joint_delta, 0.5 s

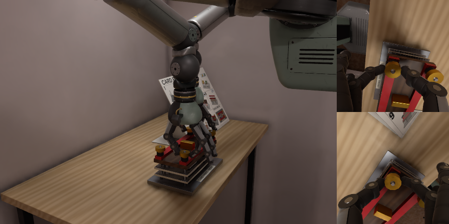R joints 98 32 -116 118 -67 -4 -45, 431 -145 921, 0 0 -100, -79 -62 0, 26, tips 0 -22 144, 23 82 144, 0 21 146, -23 81 144. L joints 100 16 -117 125 -65 -6 23, 355 56 922, 0 0 -100, 99 12 0, 25, tips 0 22 144, 23 -78 145, 0 -20 146, -23 -78 145. Torso joints 798. Base. Camera 22 748 1250, 47 -84 -27, -88 -48 -2

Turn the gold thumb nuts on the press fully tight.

R508503506508493507508518t500491500i500513492m500509500r500513492 L510501507507495511493520t500512500i500484490m500490500r500486492 B500500500
